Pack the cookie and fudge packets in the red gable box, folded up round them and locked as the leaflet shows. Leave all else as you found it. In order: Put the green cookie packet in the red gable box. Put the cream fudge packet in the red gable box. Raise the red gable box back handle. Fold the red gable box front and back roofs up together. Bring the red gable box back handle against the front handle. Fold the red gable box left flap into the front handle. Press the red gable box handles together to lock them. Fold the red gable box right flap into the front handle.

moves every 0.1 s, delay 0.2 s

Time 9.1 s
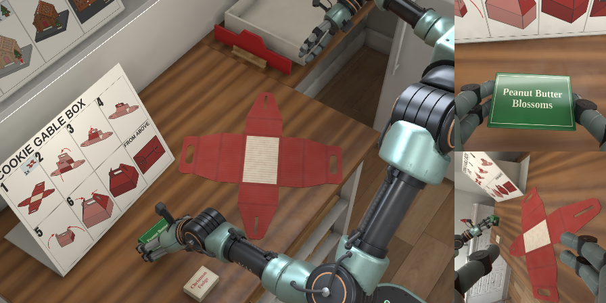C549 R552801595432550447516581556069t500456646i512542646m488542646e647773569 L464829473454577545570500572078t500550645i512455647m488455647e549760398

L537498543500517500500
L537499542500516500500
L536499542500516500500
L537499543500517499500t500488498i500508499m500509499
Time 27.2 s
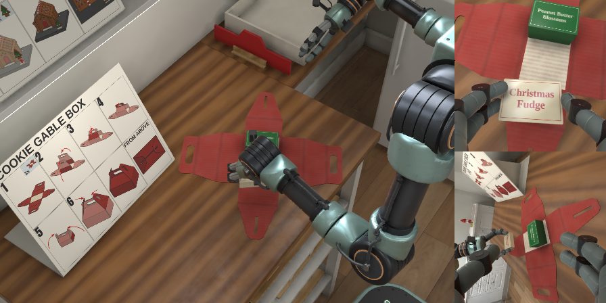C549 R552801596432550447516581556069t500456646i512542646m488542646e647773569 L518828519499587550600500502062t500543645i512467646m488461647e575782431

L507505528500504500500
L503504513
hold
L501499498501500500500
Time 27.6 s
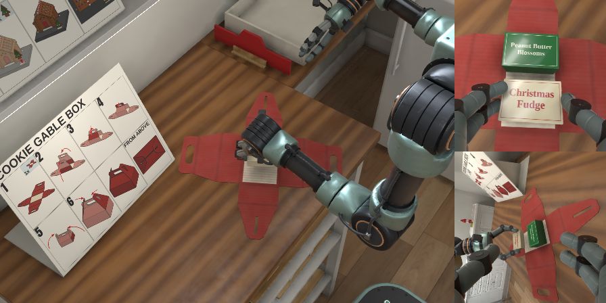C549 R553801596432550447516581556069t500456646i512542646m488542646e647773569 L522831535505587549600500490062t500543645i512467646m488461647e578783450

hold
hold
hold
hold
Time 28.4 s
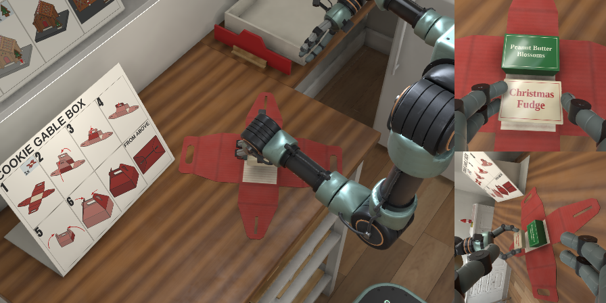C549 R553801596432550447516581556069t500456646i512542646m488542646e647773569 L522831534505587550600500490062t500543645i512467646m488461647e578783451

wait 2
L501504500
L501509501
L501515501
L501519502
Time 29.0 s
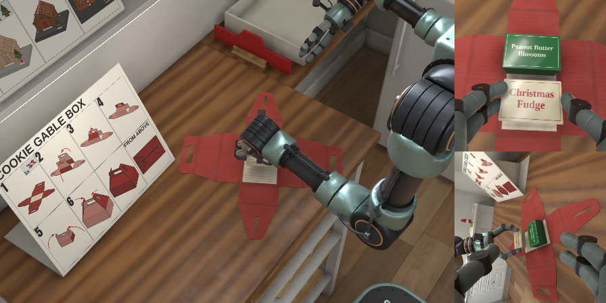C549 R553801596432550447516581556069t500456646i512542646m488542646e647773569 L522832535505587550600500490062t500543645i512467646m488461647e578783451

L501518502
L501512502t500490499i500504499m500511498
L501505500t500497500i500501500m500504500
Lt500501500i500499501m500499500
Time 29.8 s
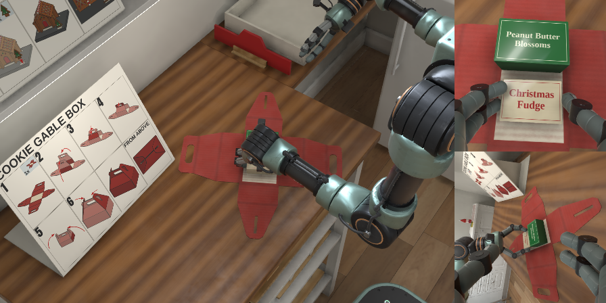C549 R553801596432550447516581556069t500456646i512542646m488542646e647773569 L522840536504586550600501491065t500545645i512466646m488459647e578783452

Lt500504500i500480500
Lt500501500i500480500
Li500488499m500498499
L501497499t500503500i500496500m500496499
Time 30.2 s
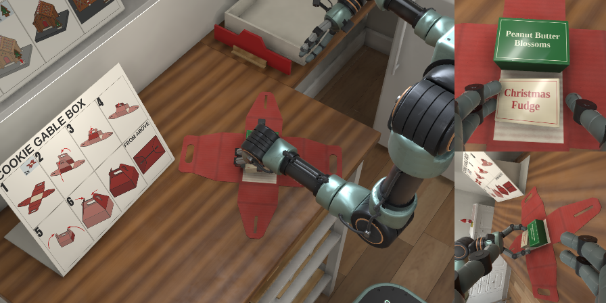C549 R553801596432550447516581556069t500456646i512542646m488542646e647773569 L522840536504586550600501491080t500551645i512455647m488453647e578783452

L501490498t500504500i500501500m500495499
L501483497i500502501m500496500
L500479496
L500480496
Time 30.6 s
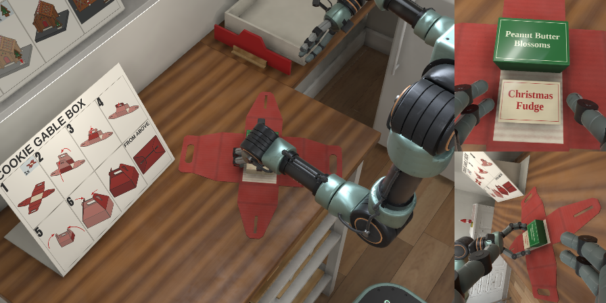C549 R552801596432550447516581556069t500456646i512542646m488542646e647773569 L522839536505587550600500490088t500552645i512445646m488449647e578783452

L500487497i500501500
hold
L501499499
hold
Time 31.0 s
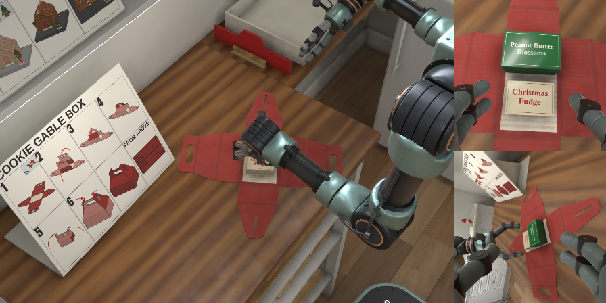C549 R553801596432550447516581556069t500456646i512542646m488542646e647773569 L522832535505587550600500491090t500554645i512446647m488447647e578783451

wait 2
Lt500501500i500499500m500499500
Lt500507501i500494501m500494501
Lt500514502i500487501m500486501
Lt500517501i500487501m500483500
Lt500515499i500485499m500487499
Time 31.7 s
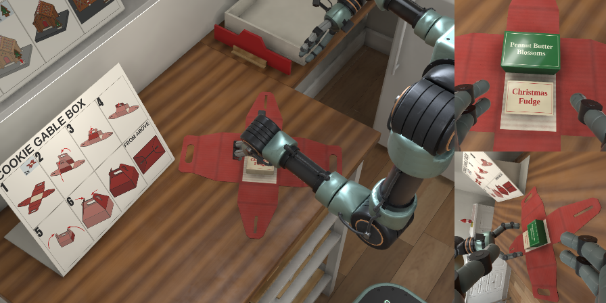C549 R553801596432550447516581556069t500456646i512542646m488542646e647773569 L522832535505587550600500490097t500558646i512444647m488444647e578783451

Lm500492499
hold
hold
Lm500499500
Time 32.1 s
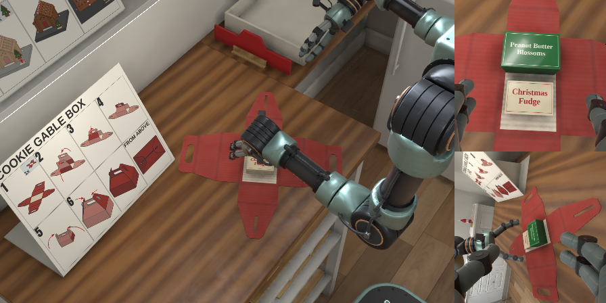C549 R553801596432550447516581556069t500456646i512542646m488542646e647773569 L522832535505587550600500490126t500574646i512427647m488427647e578783451

L499499499499499499500t500491500i500509500m500509500
L496500500498497498500t500487500i500513500m500512500
L491501501497493497500i500512500m500512500
L485502503495489495500t500491500i500511500m500511500
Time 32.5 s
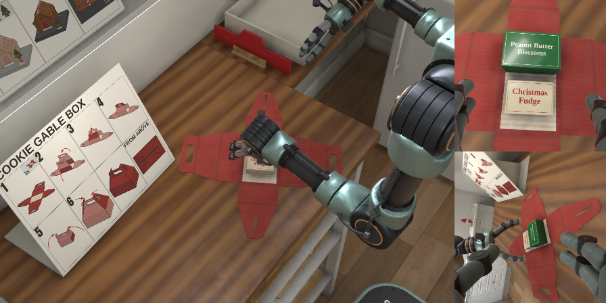C549 R553801596432550447516581556069t500456646i512542646m488542646e647773569 L522832535505587549600499492123t500571646i512431647m488431647e578783451

L481503504494486494500t500493500i500512500m500511500
L480502504493484493500t500494500i500512500m500511500
L479501503493483493500t500494500i500511500m500511500
L479500502493483494500t500493500i500512495m500511497
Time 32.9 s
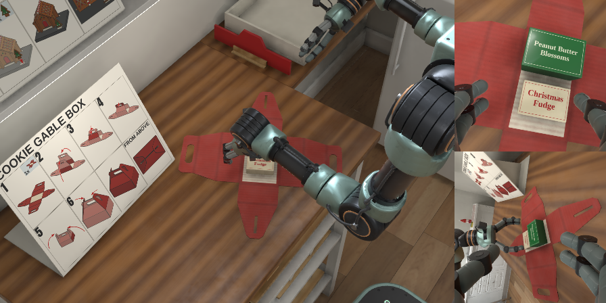C549 R552801596432550447516581556069t500456646i512542646m488542646e647773569 L515834536504590543599491509096t500559646i512446647m488445647e572782456

L479499502493483494500t500493500i500512491m500511493
L480498502493482494500t500492500i500513486m500512488
L480497502493482495500t500491497i500511488m500512486
L480496501493482496500t500491494i500503493m500510490
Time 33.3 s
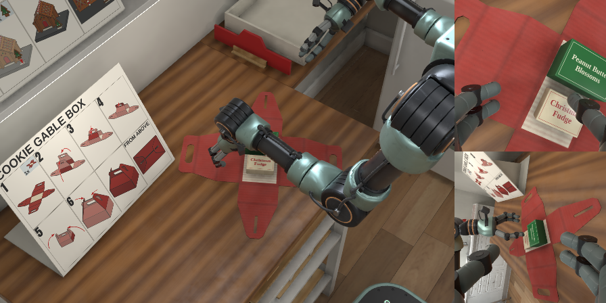C549 R552801596432550447516581556069t500456646i512542646m488542646e647773569 L506834537503594534593484534073t500551646i512462641m488459643e564779462

L480494501493482496500t500491491i500503497m500504495
L480493500494482496500t500490488i500502499m500502499
L481492500494482496500t500489492i500500499
L481492499493482497500t500495500i500502499m500504499
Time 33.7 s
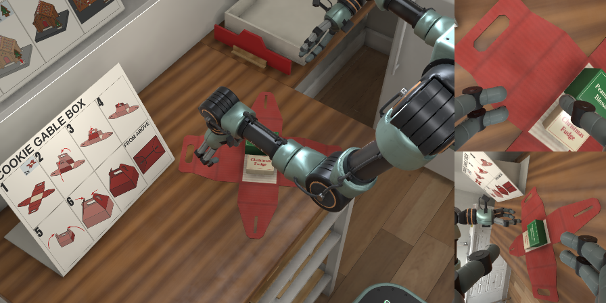C549 R552801596432550447516581556069t500456646i512542646m488542646e647773569 L498833538502597525579483558053t500539639i512469631m488470631e556775468

L481491499493481497500t500501500m500501499
L482490498494481498500t500500496i500501500
L482488498494482498500t500498494m500499500
L483487497494482498500t500498497
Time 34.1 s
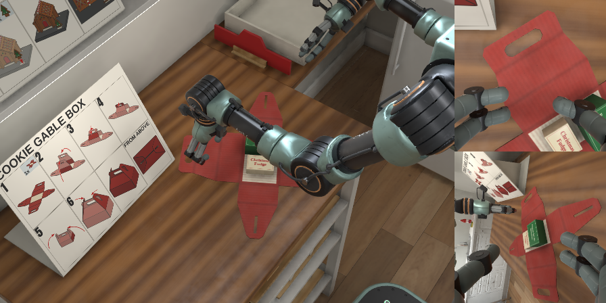C549 R552801596432550447516581556069t500456646i512542646m488542646e647773569 L489830538501599517560486579045t500533635i512471630m488472630e549770474

L484487497494481499500t500499500i500503499m500502499
L485487497494481499500t500499500i500501500m500499500
L485485497494482499500
L485485496495483500500t500499499i500499500m500499501
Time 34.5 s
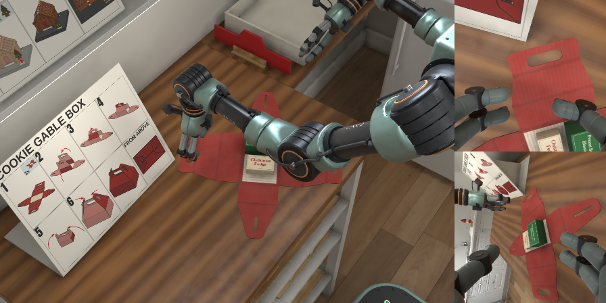C549 R552801596432550447516581556069t500456646i512542646m488542646e647773569 L482825537500600508536493593042t500531630i512472630m488472630e542764478

L488487497496485500500i500499500
L492491497497489500500
L496494497498494500500
L499497498
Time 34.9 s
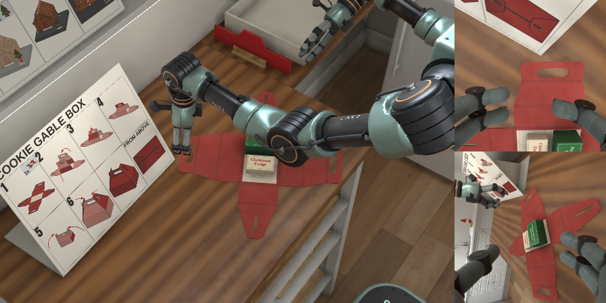C549 R552801596432550447516581556069t500456646i512542646m488542646e647773569 L476820536500600501513499599042t500530629i512471630m488471631e537757482

hold
hold
hold
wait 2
L502498499
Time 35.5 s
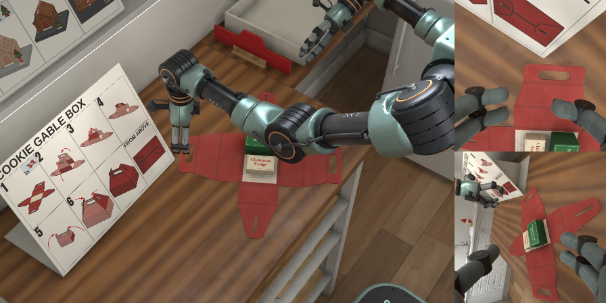C549 R552801596432550447516581556069t500456646i512542646m488542646e647773569 L475819536500600500510500600042t500530629i512471630m488471631e535755483

hold
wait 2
R501501499 L501501499
R501507499e498507501 L501507499e498505502
R501516499e498516501 L501516499e498513502
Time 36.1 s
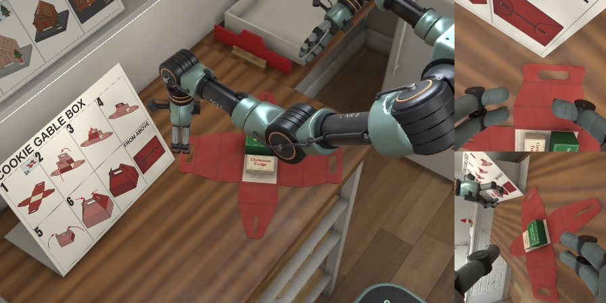C549 R552801596432550447516581556069t500456646i512542646m488542646e647773569 L475819536500600500510500599042t500530629i512471630m488471631e536755483

R500523499e497521501 L501523499e498518502
R500525499e497521501 L500525499e498518502
R501523499e498521501 L501523499e498518502
R501520499e498520501 L501520499e498518502
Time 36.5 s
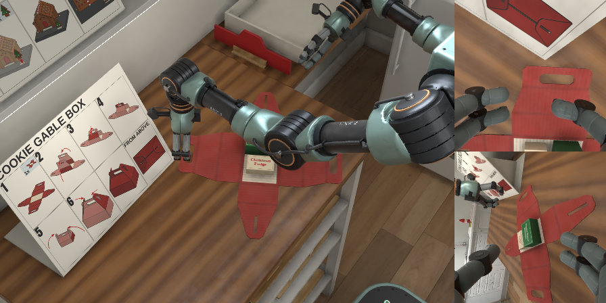C549 R552809596432550447516581556069t500456646i512542646m488542646e647778569 L475827536500600500510500599042t500530629i512471630m488471631e535761483

R501519499e498520501 L502518499e498518502
R501515499e498519502 L501514499e499518501
R501508499e498515502 L501508498e499514501
hold
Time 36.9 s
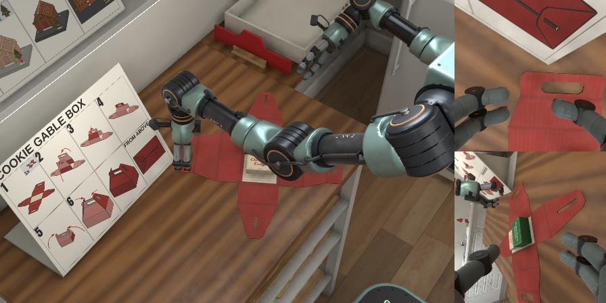C549 R552818596432550447516581556069t500456646i512542646m488542646e647787569 L475836536500600500510500599042t500530629i512471630m488471631e535769484

hold
R501499499
hold
L501500499
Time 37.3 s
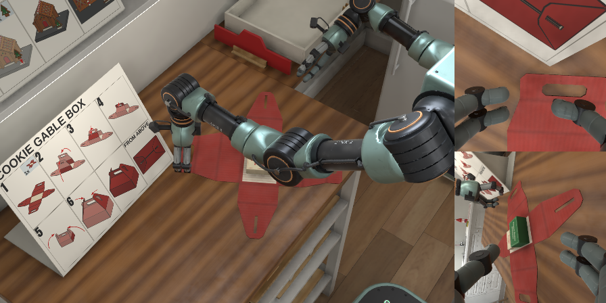C549 R552819596432550447516581556069t500456646i512542646m488542646e647791569 L475837536500600500510500599042t500530629i512471630m488471631e535774483

L501503500
L501506500
L502511500
L502517499
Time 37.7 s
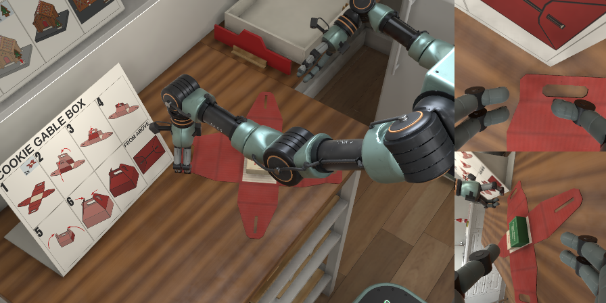C549 R552819596432550447516581556069t500456646i512542646m488542646e647791569 L475838536500600500510500599042t500530629i512471630m488471631e535773483

L501518499
L501515499
L501510499
L501506499
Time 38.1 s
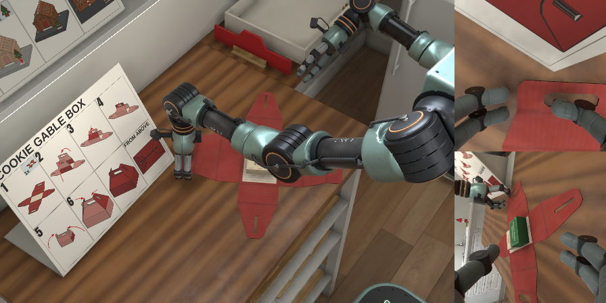C549 R552819596432550447516581556069t500456646i512542646m488542646e647791569 L475845536500600500510500599042t500530629i512471630m488471631e535772484

hold
hold
hold
Lt500497501i500502501m500502501
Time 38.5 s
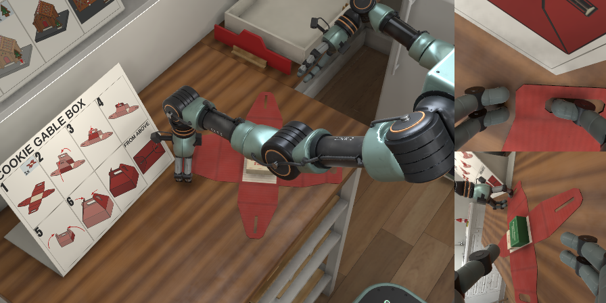C549 R553819596432550447516581556069t500456646i512542646m488542646e647791569 L475847536500600500510500599042t500530629i512471630m488471630e534771485

Lt500489500i500510500m500511500
Lt500488500i500512500m500512500
Lt500490500i500511500m500511500
Lt500499498i500502499m500502499
Lt500492494i500507495m500508495
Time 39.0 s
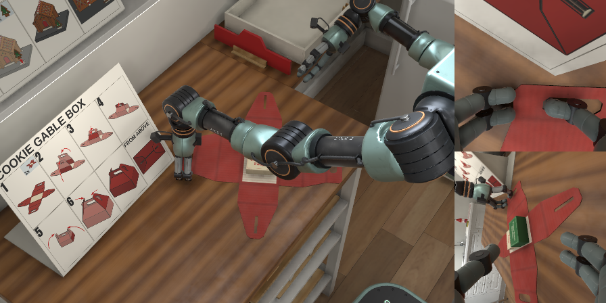C549 R553819596432550447516581556069t500456646i512542646m488542646e647791569 L475847536500600500510500599028t500523630i512478631m488478631e534771485

Lt500486490i500513492m500513492
Lt500485491
Lt500484492i500514494m500514494
hold
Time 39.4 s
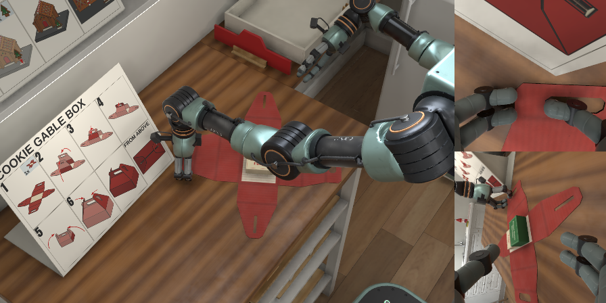C549 R552819596432550447516581556069t500456646i512542646m488542646e647791569 L475848536500600500510500599026t500522628i512479629m488479629e534771485

Li500515494
Lt500484491m500515494
R500500499 L505499502500502500500
R499501497499500499500 L508496506500505500500
R498502495 L512494511500508500500
R497503493498499498500 L514494513500509500500
R495505489497499497500 L516496514500510500500
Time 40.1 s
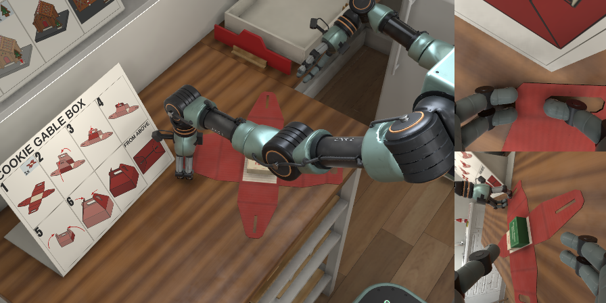C549 R552819595432550446516581556069t500456646i512542646m488542646e647791569 L476847538500600500514500599026t500522629i512480630m488480630e535771485

R493506487496499497500 L517497515500511500500
R492508486496499497500 L518498516500512500500
R492508486496499496500 L518499515500511500500
R492508486496499496500 L519499515500511500500
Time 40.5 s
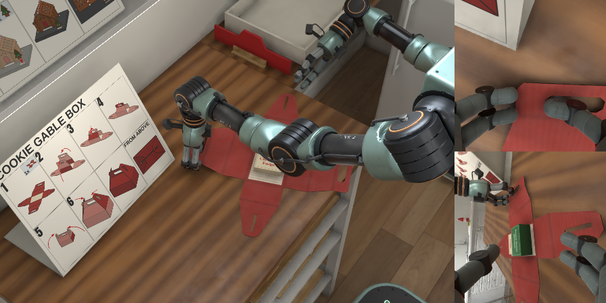C549 R550822592435550443518583553069t500456646i512542646m488542646e643791567 L482846544500600500528500596025t500522629i512480630m488480631e538772489

R492508487496499496500 L520499515500511500500
R490508488496500496500 L521499515500511500500
R489508489496500496500 L521499514500511500500
R488509491496500495500 L522498515500511500500
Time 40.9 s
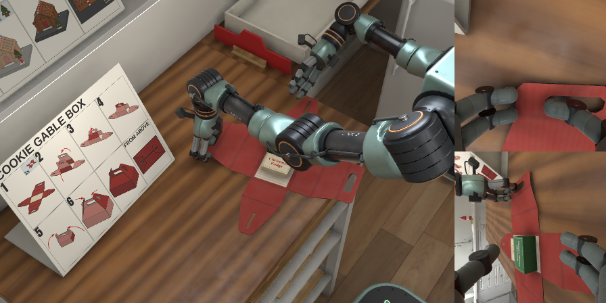C549 R546826586439550439522585548069t500456646i512542646m488542646e638790565 L490846551500600500543500590025t500522629i512480630m488480631e543772492

R486508494496500495500 L522498515500511500500
R486508498497501496500 L522499514500510500500
R486507501497502497500 L522498512500510500500
R488505503497502497500 L520491509500508500500
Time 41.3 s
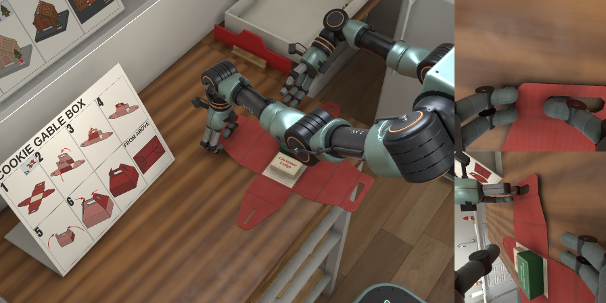C549 R541830583442550436528586542069t500456646i512542646m488542646e632787565 L498846558500600500557500582025t500522629i512480630m488480631e548772496

R491503503 L514484504500505500500
R494502502500501499500 L509482499
R496501501500501499500 L505483497
L503489497
